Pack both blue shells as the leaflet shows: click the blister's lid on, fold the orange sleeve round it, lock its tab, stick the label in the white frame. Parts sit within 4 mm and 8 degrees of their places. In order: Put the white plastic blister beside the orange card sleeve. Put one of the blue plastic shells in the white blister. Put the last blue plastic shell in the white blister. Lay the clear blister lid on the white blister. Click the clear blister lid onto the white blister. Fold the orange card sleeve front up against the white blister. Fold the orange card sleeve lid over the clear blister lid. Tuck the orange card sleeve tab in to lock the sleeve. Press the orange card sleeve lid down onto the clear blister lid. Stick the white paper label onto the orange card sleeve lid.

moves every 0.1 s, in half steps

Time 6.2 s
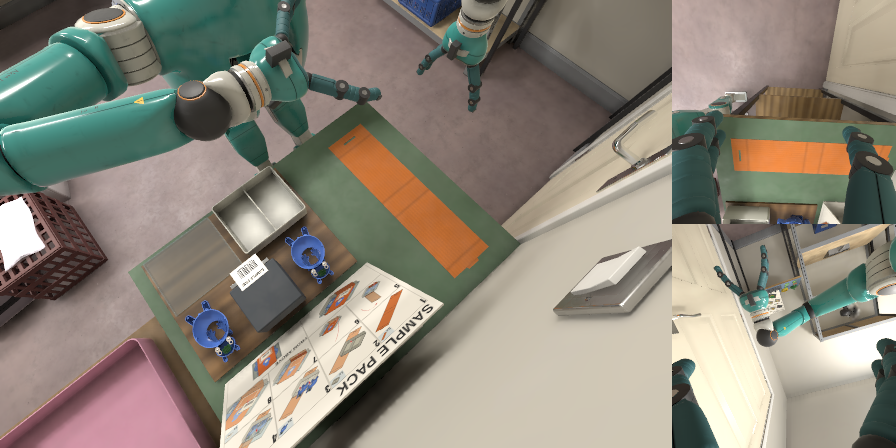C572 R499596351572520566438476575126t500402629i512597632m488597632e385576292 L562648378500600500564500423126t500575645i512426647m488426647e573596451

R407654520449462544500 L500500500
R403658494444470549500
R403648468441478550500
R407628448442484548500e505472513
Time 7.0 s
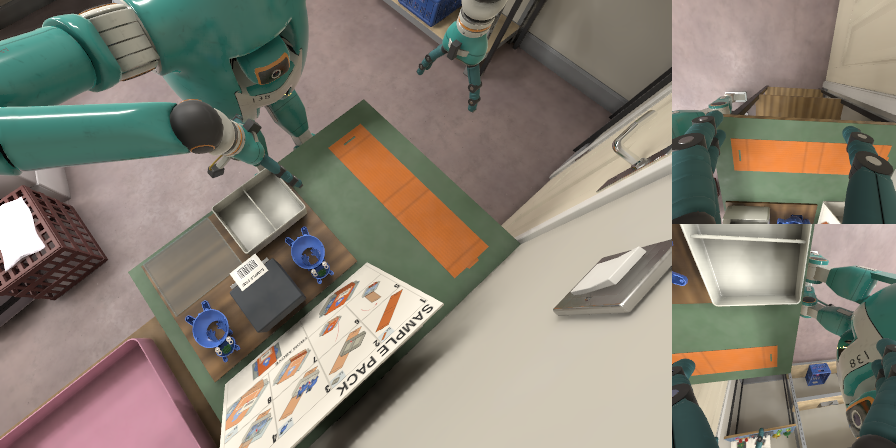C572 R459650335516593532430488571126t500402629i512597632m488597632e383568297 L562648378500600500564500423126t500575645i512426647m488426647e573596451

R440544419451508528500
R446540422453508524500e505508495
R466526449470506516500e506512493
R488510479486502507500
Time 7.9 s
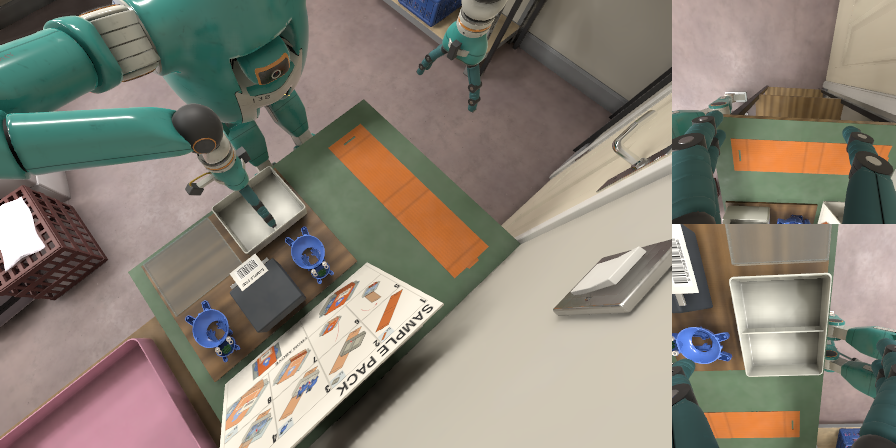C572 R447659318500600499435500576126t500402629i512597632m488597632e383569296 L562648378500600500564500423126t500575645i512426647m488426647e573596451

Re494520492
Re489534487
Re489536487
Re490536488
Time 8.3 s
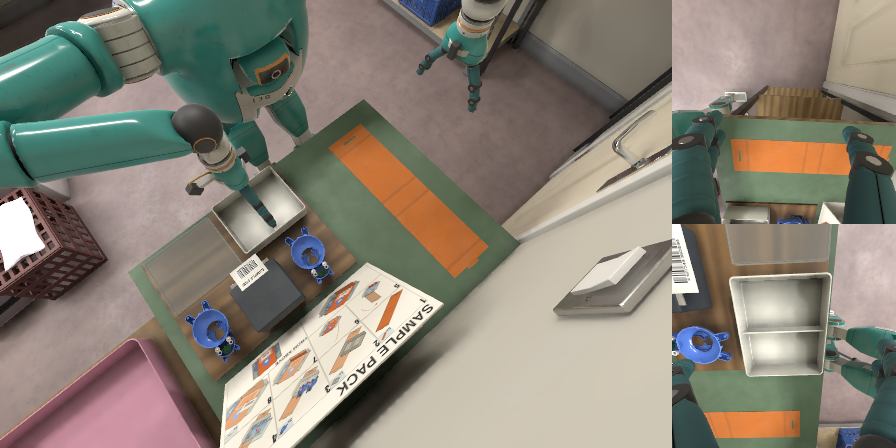C572 R447658318500600499435501576126t500402629i512597632m488597632e382575294 L562648378500600500564500423126t500575645i512426647m488426647e573596451

Re492532490
Re494532490
Re494532490
Re494528492
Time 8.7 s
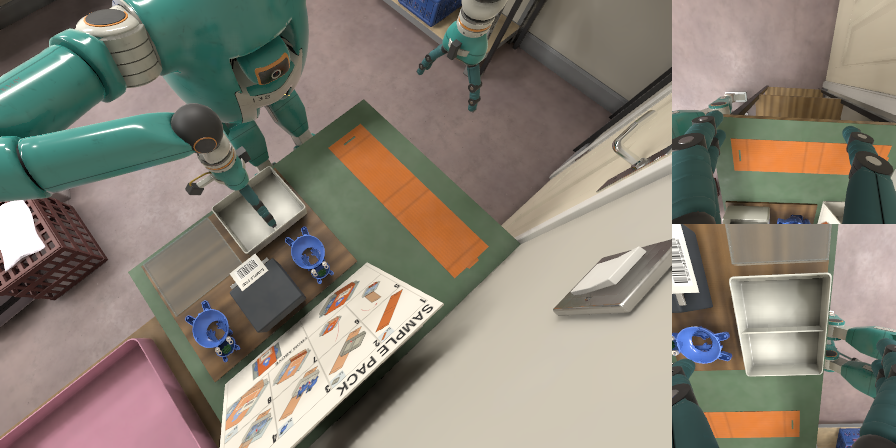C572 R447658318500600499435501576126t500402629i512597632m488597632e380582292 L562648378500600500564500423126t500575645i512426647m488426647e573596451

R500502500e495528493
Re495530493 Le498496502
Re496536491
Re498536491
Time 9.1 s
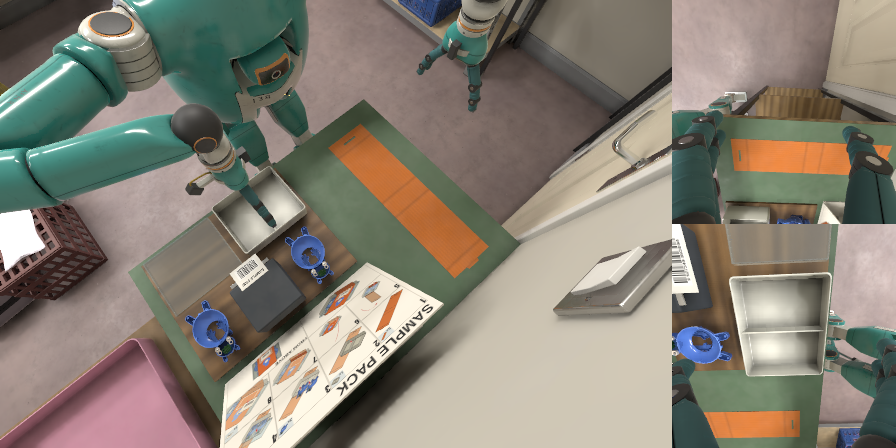C572 R447658318500600499435501576126t500402629i512597632m488597632e379589290 L562648378500600500564500423126t500575645i512426647m488426647e573595451

R500502500502500500500e497528493
Re499516496
hold
hold
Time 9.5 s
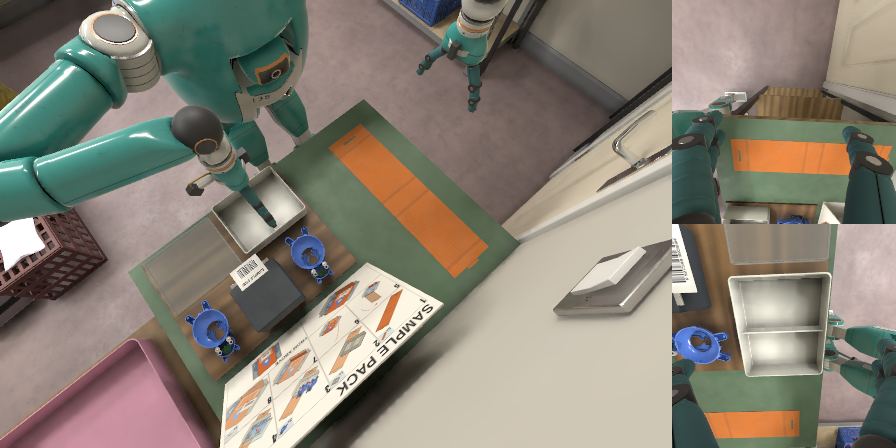C572 R447659318500600500435500576126t500402629i512597632m488597632e379593289 L562648378500600500564500423126t500575645i512426647m488426647e573595451

hold
R488516497
R477530493
R477534493
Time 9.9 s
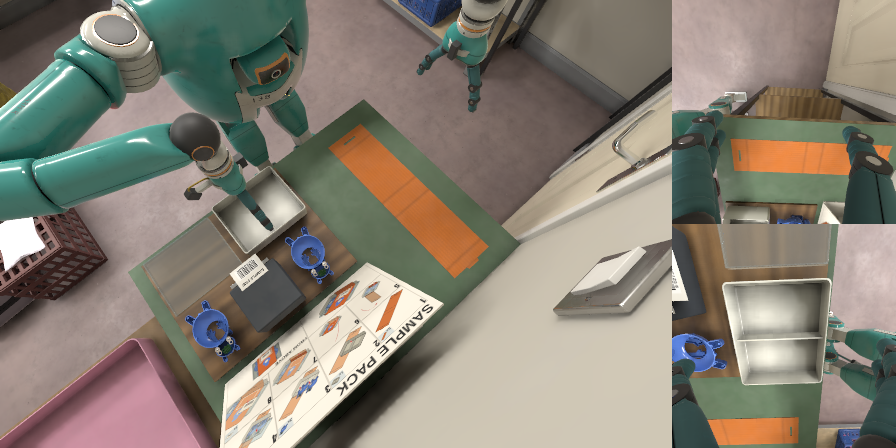C572 R445662317500600500435500576126t500402629i512597632m488597632e376593290 L562648378500600500564500423126t500575645i512426647m488426647e573595451

R483534494e475570501 Le502500500
R485536495498502500500e478596499
R487538495e481576502
R493536496e489536504
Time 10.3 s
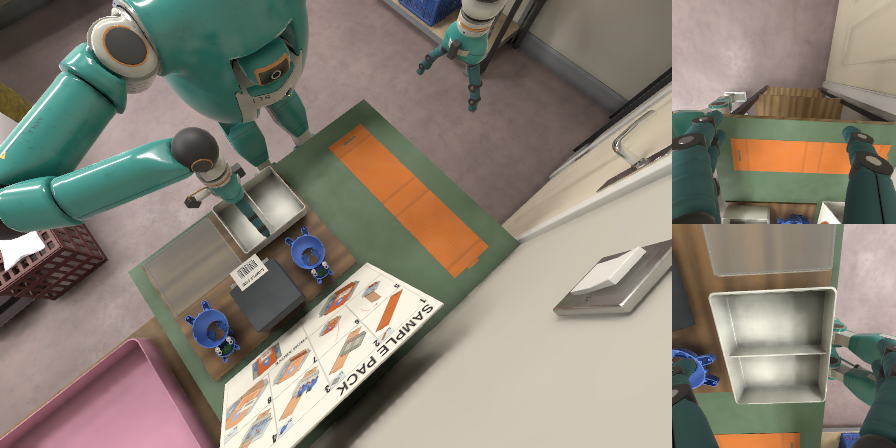C572 R441670316500600499436501577126t500402629i512597632m488597632e372607290 L562648377500600500564500423126t500575645i512426647m488426647e573595451

R498536500
R500528500
R500514500
hold
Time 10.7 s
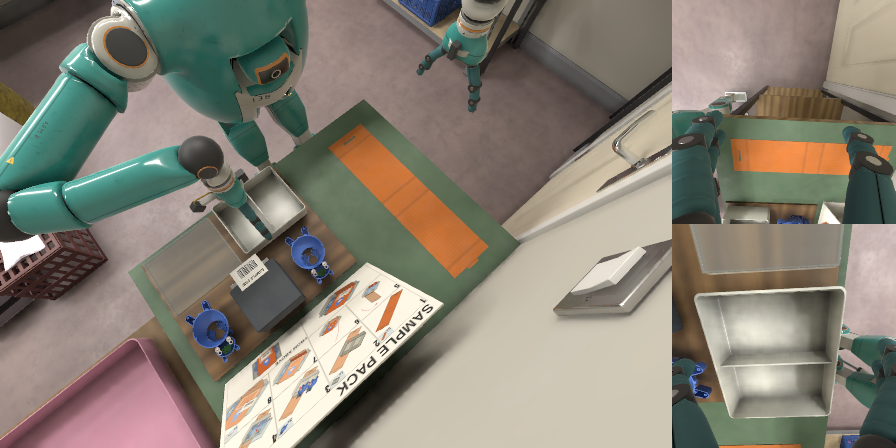C572 R441675316500600499436500577126t500402629i512597632m488597632e372610290 L562648377500600500564500423126t500575645i512426647m488426647e573595451

hold
Rt500502502i500498501m500498501
Rt500505504i500494503m500494503
Rt500505504
Rt500505504i500495503m500495503
Rt500504503i500494504m500494504
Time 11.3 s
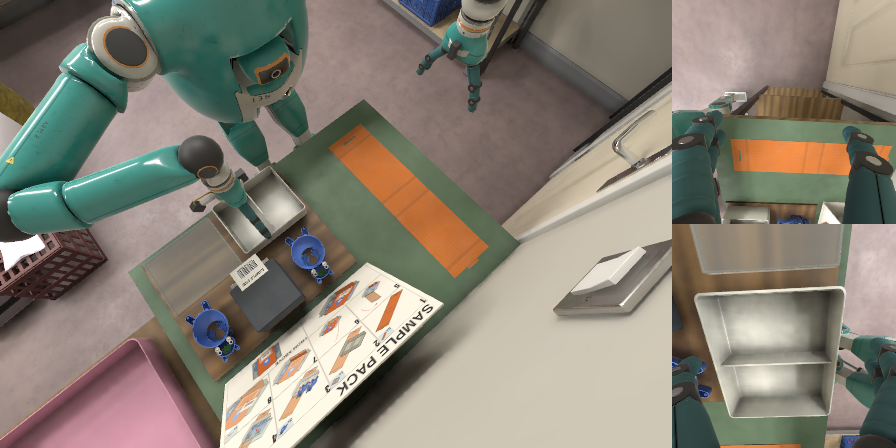C572 R441675316500600499436501577126t500407633i512592635m488592635e372610290 L562648378500600500564500423126t500575645i512426647m488426647e573595451

Rt500504504
Rt500504503i500496503m500496503
Rt500505504i500497503m500497503
Rt500506504i500497503m500497503
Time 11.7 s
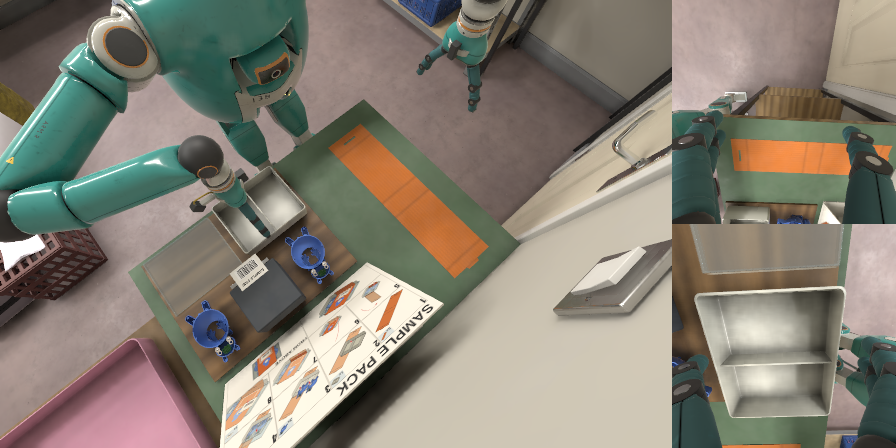C572 R441675316500600499436501577126t500411637i512587639m488587639e372610290 L562648378500600500564500423126t500575645i512426647m488426647e573595451

Ri500496503m500496503
Rt500505504i500494504m500494504
Rt500505503i500494504m500494504
Rt500505503i500494503m500494503
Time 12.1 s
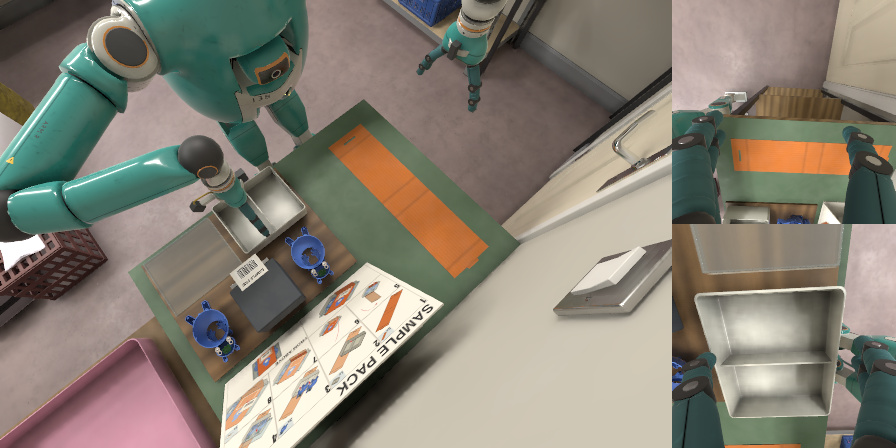C572 R441675316500600499436501577126t500418642i512581643m488581643e372610290 L562648378500600500564500423126t500575645i512426647m488426647e573595451

Rt500506503i500494503m500494503
Rt500504502i500494503m500494503
Rt500503502
Rt500502501i500496501m500496501
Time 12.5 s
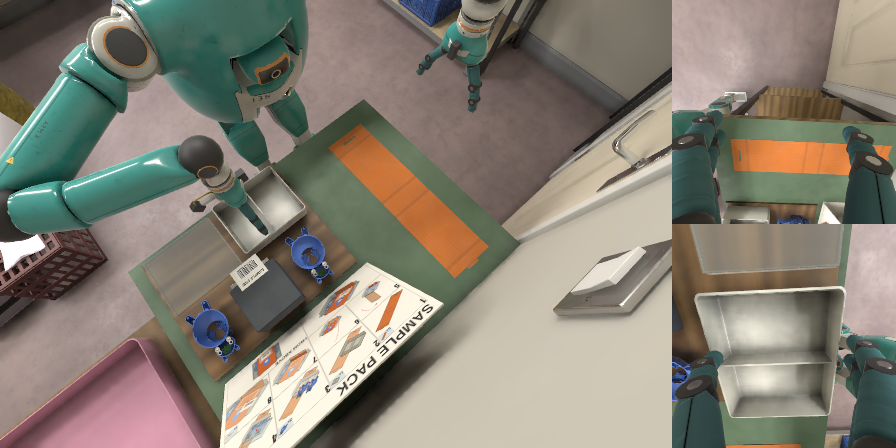C572 R441675316500600499436501577126t500423644i512575646m488575646e372610290 L562648378500600500564500423126t500575645i512426647m488426647e573595451

Rt500503501i500496500m500496500
Rt500504501i500495500m500495500
Rt500504500i500495500m500495500
Rt500505500i500495500m500495500
Rt500504500i500495500m500495500
Rt500504500i500495500m500495500
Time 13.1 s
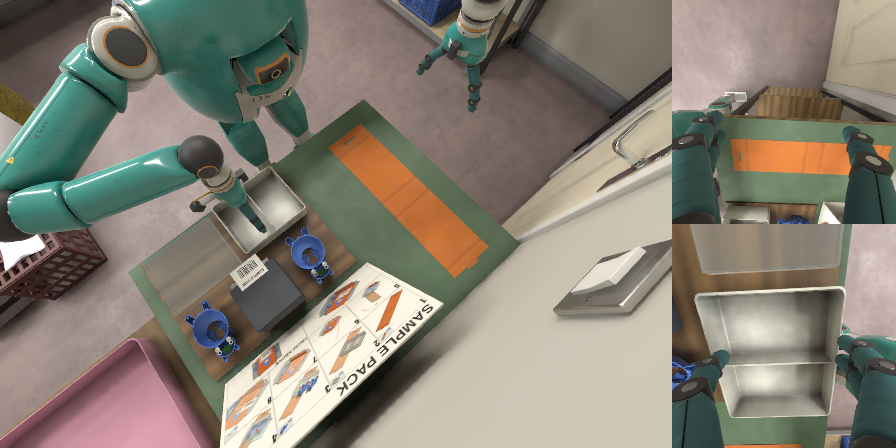C572 R441675316500600499436501577118t500430646i512565647m488565647e372610290 L562648378500600500564500423126t500575645i512426647m488426647e573595451

Rt500504500i500495500m500495500
Rt500504500i500495500m500495500
Rt500504500i500495500m500495500
Rt500504500i500495500m500495500
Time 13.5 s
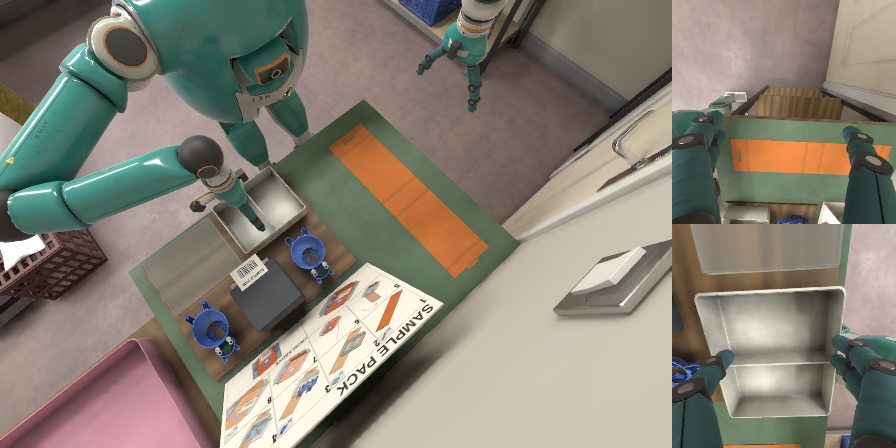C572 R441675316500600499436501577106t500435646i512559647m488559647e372610290 L562648378500600500564500423126t500575645i512426647m488426647e573595451

Rt500504500i500495500m500495500
Rt500504500i500495500m500495500
Rt500504500i500495500m500495500
Rt500504500i500495500m500495500
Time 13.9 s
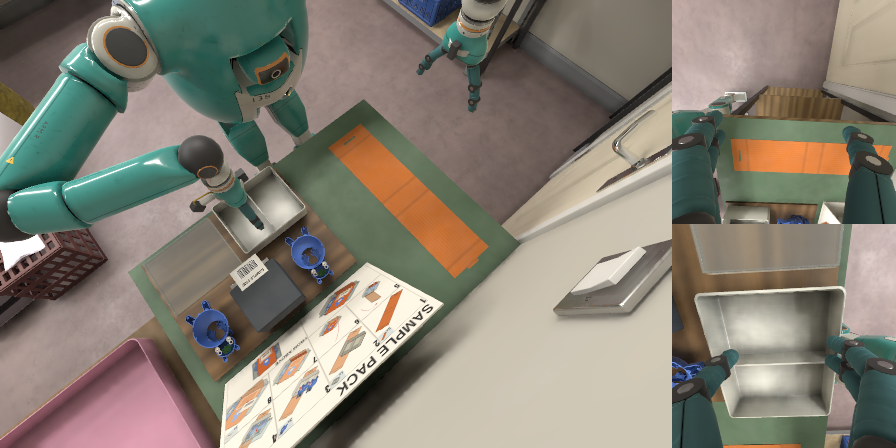C572 R441675316500600499436501577096t500441646i512553647m488553647e372610290 L562648378500600500564500423126t500575645i512426647m488426647e573595451

Rt500504500i500495500m500495500
Rt500504500i500495500m500495500
Rt500504500i500495500m500495500
Rt500504500i500495500m500495500
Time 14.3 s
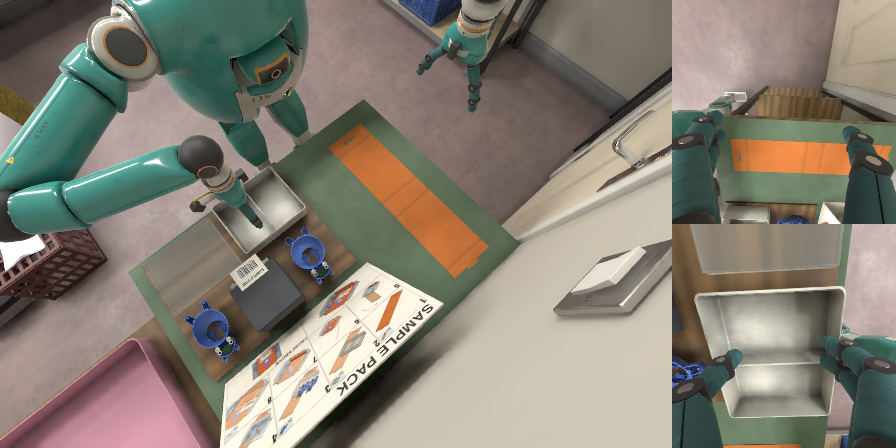C572 R441675316500600499436501577085t500445646i512548646m488548646e372610290 L562648378500600500564500423126t500575645i512426647m488426647e573595451

Rt500505500i500495500m500495500
Rt500505500i500495500m500495500
Rt500505500i500495500m500495500
Rt500504500i500495500m500495500
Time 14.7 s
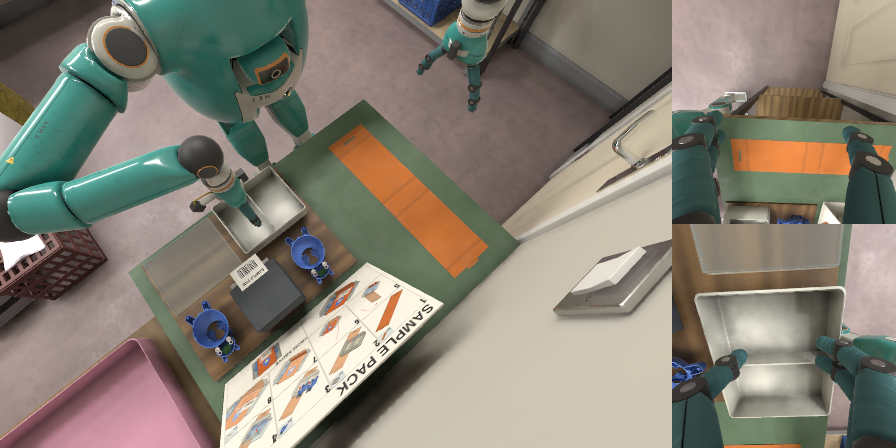C572 R441675316500600499436501577074t500451646i512542646m488542646e372610290 L562648378500600500564500423126t500575645i512426647m488426647e573595451

Rt500504500i500495500m500495500
Rt500504500i500495500m500495500
Rt500504500i500495500m500495500
Rt500504500i500495500m500495500
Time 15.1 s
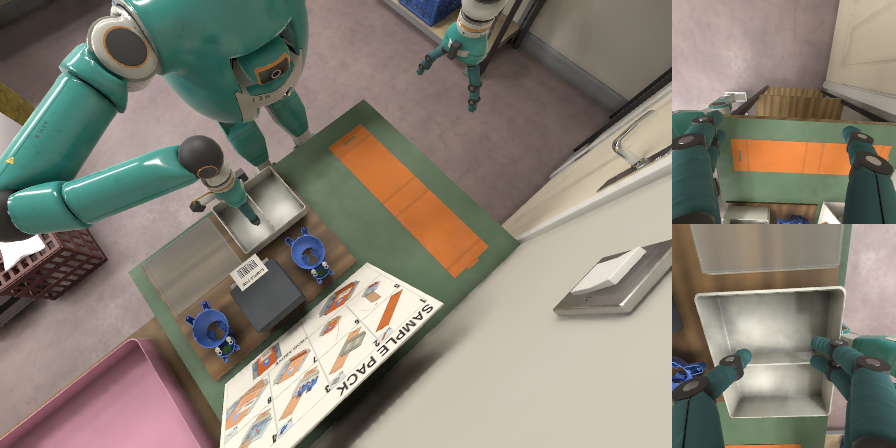C572 R441675316500600499436501577064t500455646i512536647m488536647e372610290 L562648378500600500564500423126t500575645i512426647m488426647e573595451

Rt500505500i500495500m500495500
Rt500505500i500495500m500495500
Rt500505500i500495500m500495500
Rt500505500i500495500m500495500
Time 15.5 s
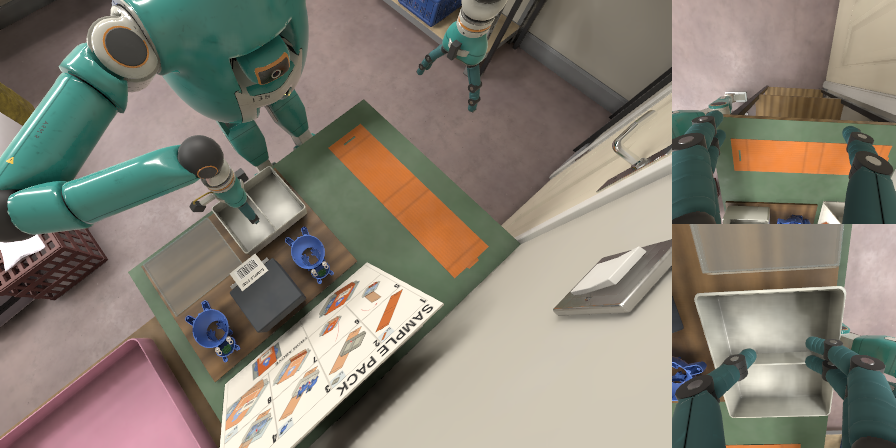C572 R441675316500600499436501577053t500461646i512531647m488531647e372610290 L562648378500600500564500423126t500575645i512426647m488426647e573595451

Rt500505500i500495500m500495500
Rt500505500i500495500m500495500
Rt500505500i500495500m500495500
Rt500506500i500495500m500495500
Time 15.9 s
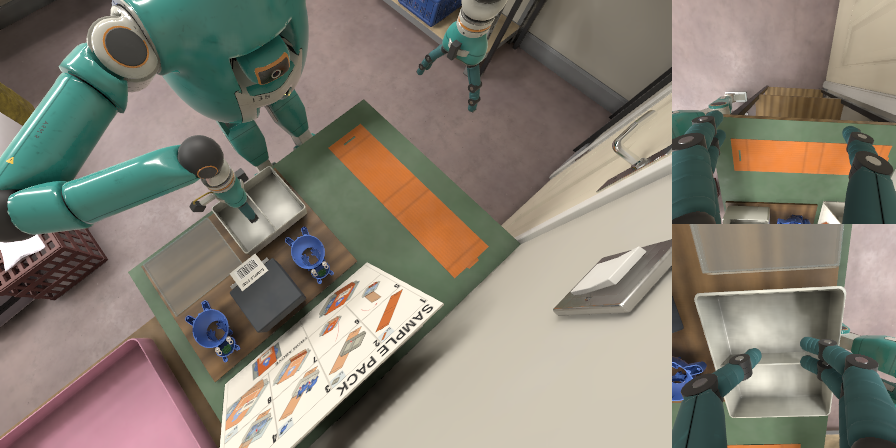C572 R441675316500600499436501577041t500467646i512525647m488525647e372610290 L562648378500600500564500423126t500575645i512426647m488426647e573595451

Rt500506500i500495500m500495500
Rt500506500i500495500m500495500
Rt500506500i500495500m500495500
R500498500t500506500i500495500m500495500
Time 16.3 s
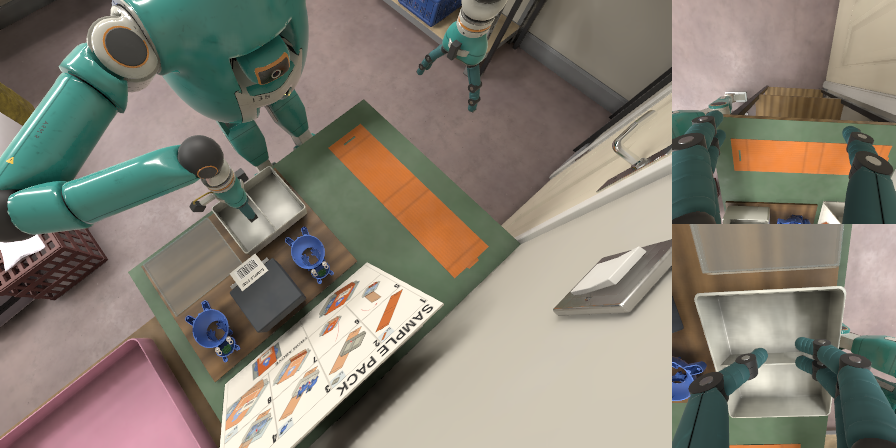C572 R441675316500600499436501577028t500474646i512519647m488519647e372610290 L562648378500600500564500423126t500575645i512426647m488426647e573595451

R500480500t500506500i500495500m500495500
R502456502t500506500i500495500m500495500
R522440511t500506500i500495500m500495500
R552440522t500506500i500495500m500495500
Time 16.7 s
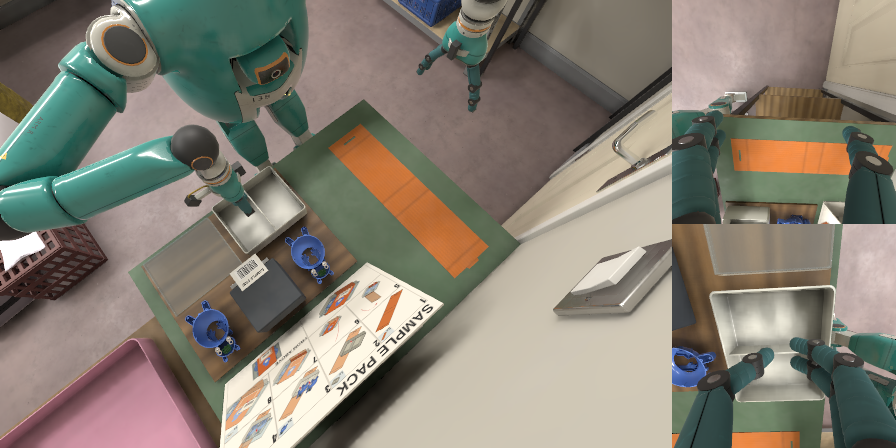C572 R443667317500600499436501577015t500481646i512514647m488514647e374608290 L562648378500600500564500423126t500575645i512426647m488426647e573595451

R583458533502500500500t500506500i500495500m500495500
R605484544t500506500i500495500m500495500
R616498549t500506500i500495500m500495500
R618500551t500506500i500495500m500495500e654514500
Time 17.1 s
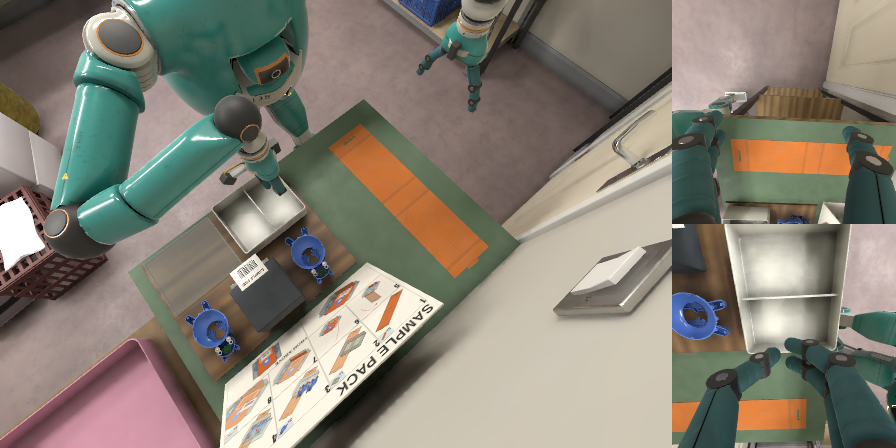C572 R464662326500600500436500577002t500488646i512508647m488508647e404616284 L562648377500600501564500423126t500575645i512426647m488426647e573595451

R614498550t500506500i500496500m500496500e639492513
R616498549t500503499i500498499m500498499e632494526
R616500549t500508496i500494497m500494497
R616502549t500512494i500490496m500490496
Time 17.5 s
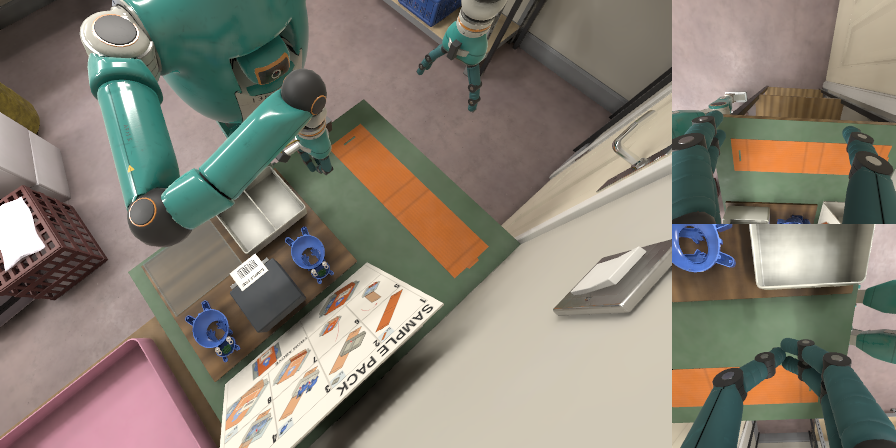C572 R490662337499600500436500577000t500494645i512504646m488504646e434615290 L562648378500600501564500423126t500575645i512426647m488426647e573595451

R611506546t500514493i500489495m500489495
R603514544t500506497i500495498m500495498
R592528539t500501500i500499500m500499500
R577538532
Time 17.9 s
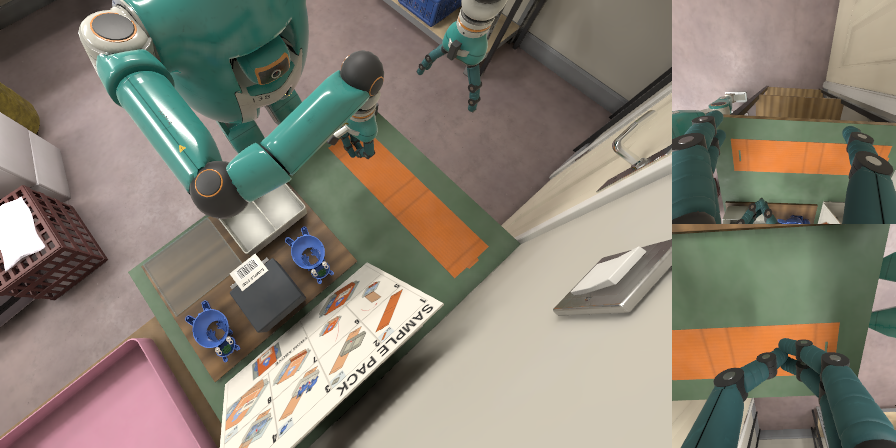C572 R512665347499600499436500577000t500495645i512503646m488503646e454616302 L562648378500600501564500423126t500575645i512426647m488426647e573595451

R558540523
R544536516t500502499i500499499m500499499
R525524508
hold
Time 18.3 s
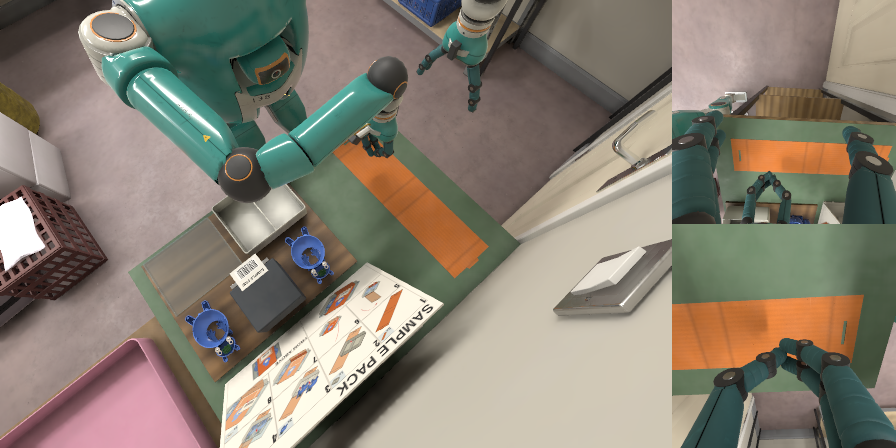C572 R522672351500600499436500577000t500495645i512503646m488503646e461619309 L562648378500600501564500423126t500575645i512426647m488426647e573595451

hold
R500500500
Rt500489503i500512504m500512504
Rt500449505i500554505m500554505
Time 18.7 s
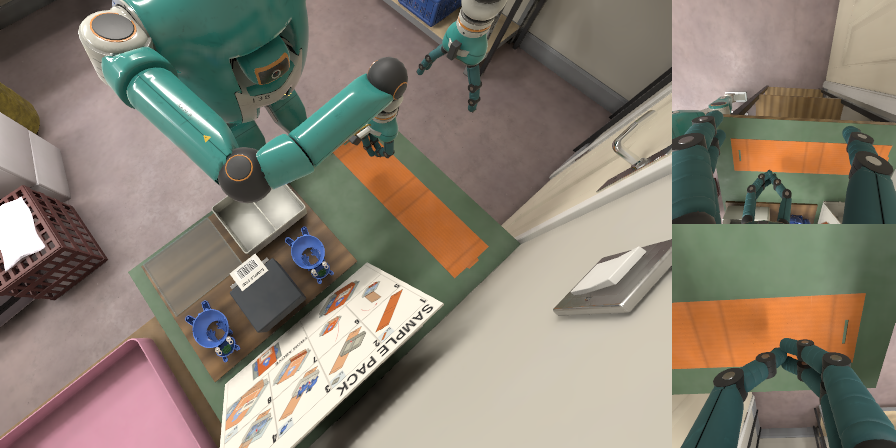C572 R522672351500600500436501577000t500493645i512505647m488505647e461619309 L562648378500600500564500423126t500575645i512426647m488426647e573595451

Rt500416490i500589488m500589488
Rt500420478i500577483m500577483
Ri500547480m500547480
Rt500478485i500523485m500523485
